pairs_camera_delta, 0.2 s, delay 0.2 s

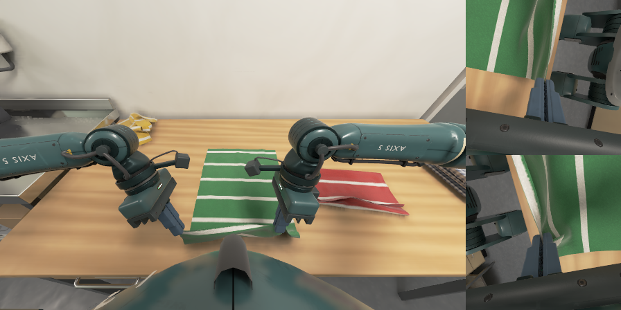R 104 157 362, -12 88 47, 0 -47 88, 3. L -121 158 351, 38 85 38, 0 40 -91, 2. Base. Head 0 43. Camera 1281, 0 -73 -68

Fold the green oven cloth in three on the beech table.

R: position x=-1 y=+11 z=+1 rotation rx=+0.0 ry=-1.3 rz=-1.0 grip=-1 | L: position x=+0 y=+13 z=+1 rotation rx=-0.6 ry=+0.0 rz=+0.0 grip=-2 | base forward=+0 left=+0 turn_left=+0.0
